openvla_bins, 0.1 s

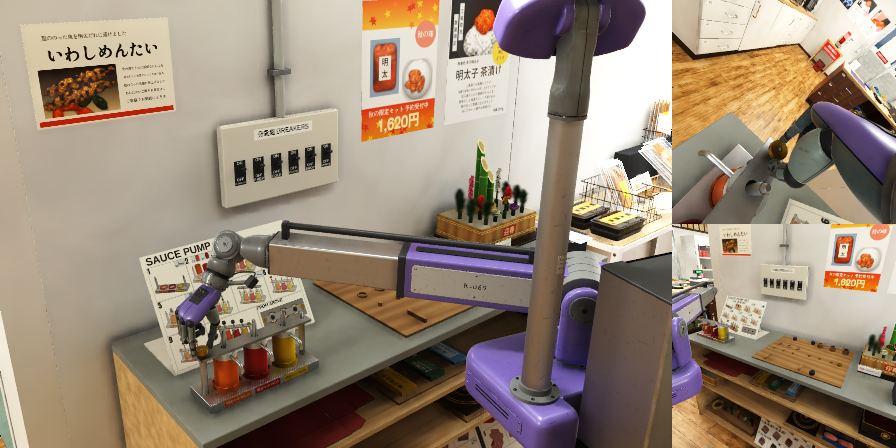R -298 272 1471, 1 93 36, -67 27 -69, 12, tips 15 25 122, 16 68 123, 6 36 87, -8 31 78, -18 32 70. Base. Camera 925, 0 -93 -36

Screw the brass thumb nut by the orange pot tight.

128 128 128 128 130 129 21 128 129 128 128 133 128 128 128 128 128 128 128 128 128 128 128 128 128
